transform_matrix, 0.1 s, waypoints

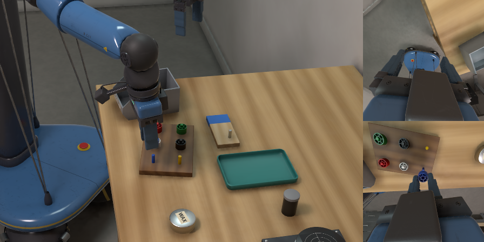R 658 -380 83, 7 7 -100, 70 -71 0, 24. L 530 74 132, 5 -2 -100, 0 -100 2, 94. Camera 1172 -1301 902, -35 73 -59, 89 45 4
right matrix: 0.707 0.704 0.066 0.658 0.701 -0.710 0.071 -0.380 0.097 -0.004 -0.995 0.083; gripper: 0.024
left matrix: 0.999 -0.001 0.053 0.530 0.000 -1.000 -0.019 0.074 0.053 0.019 -0.998 0.132; gripper: 0.094

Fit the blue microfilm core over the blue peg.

right matrix: 0.708 0.703 0.066 0.658 0.700 -0.711 0.071 -0.380 0.096 -0.004 -0.995 0.077; gripper: 0.020
left matrix: 0.999 -0.001 0.047 0.531 0.000 -1.000 -0.012 0.073 0.047 0.012 -0.999 0.132
